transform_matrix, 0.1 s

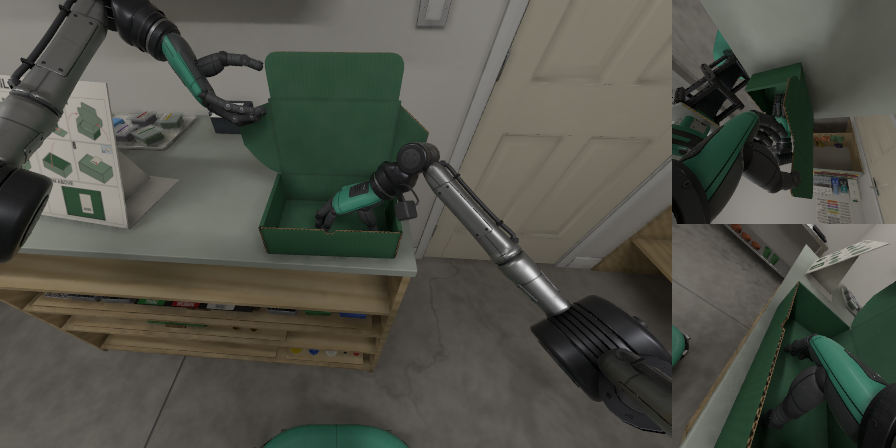R 504 -22 875, 2 2 -100, 14 99 3, 96, tips 15 -12 122, 21 104 125, 4 106 125, -13 107 122, -28 104 102. L 621 144 1131, 20 -97 -12, 45 -2 90, 57, tips 15 -11 124, 21 -83 125, 4 -83 125, -12 -84 121, -27 -86 109. Base. Head 0 39. Camera 137 0 1293, 69 1 -73, 1 -100 0
right matrix: -0.991 0.135 0.019 0.504 0.136 0.990 0.024 -0.022 -0.016 0.027 -1.000 0.875; gripper: 0.096; thumb: 0.015 -0.012 0.122; index: 0.021 0.104 0.125; middle: 0.004 0.106 0.125; ring: -0.013 0.107 0.122; little: -0.028 0.104 0.102
left matrix: 0.873 0.445 0.199 0.621 0.231 -0.018 -0.973 0.144 -0.430 0.895 -0.119 1.131; gripper: 0.057; thumb: 0.015 -0.011 0.124; index: 0.021 -0.083 0.125; middle: 0.004 -0.083 0.125; ring: -0.012 -0.084 0.121; little: -0.027 -0.086 0.109
base: 0.000 0.000 0.000
head: 0.008 0.686

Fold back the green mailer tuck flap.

right matrix: -0.990 0.139 -0.005 0.503 0.139 0.990 -0.011 -0.023 0.003 -0.012 -1.000 0.857; gripper: 0.087; thumb: 0.015 -0.008 0.123; index: 0.021 0.105 0.124; middle: 0.002 0.107 0.127; little: -0.028 0.105 0.102
left matrix: 0.914 0.341 0.219 0.622 0.236 -0.008 -0.972 0.118 -0.330 0.940 -0.087 1.128
